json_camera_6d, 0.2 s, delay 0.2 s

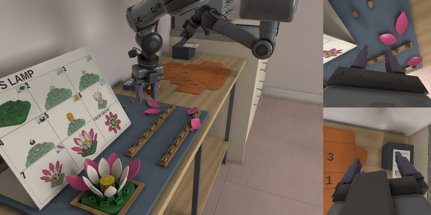R 114 -383 1566, -47 52 71, 20 -72 66, 94. L -53 -37 974, -7 83 56, 88 -22 43, 46. Base. Camera 512, 0 -89 -46
{"right": {"position": [0.114, -0.383, 1.566], "rotation": [-0.859, -0.453, -0.239, 0.195, -0.721, 0.665], "gripper": 0.094}, "left": {"position": [-0.053, -0.037, 0.974], "rotation": [-0.476, -0.520, 0.709, 0.877, -0.219, 0.428], "gripper": 0.046}, "base": [0.000, 0.000, 0.000]}

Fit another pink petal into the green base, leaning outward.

{"right": {"position": [0.113, -0.383, 1.567], "rotation": [-0.858, -0.453, -0.240, 0.195, -0.721, 0.665], "gripper": 0.094}, "left": {"position": [-0.037, -0.046, 1.062], "rotation": [-0.584, -0.415, 0.698, 0.811, -0.269, 0.519], "gripper": 0.046}, "base": [0.000, 0.000, 0.000]}
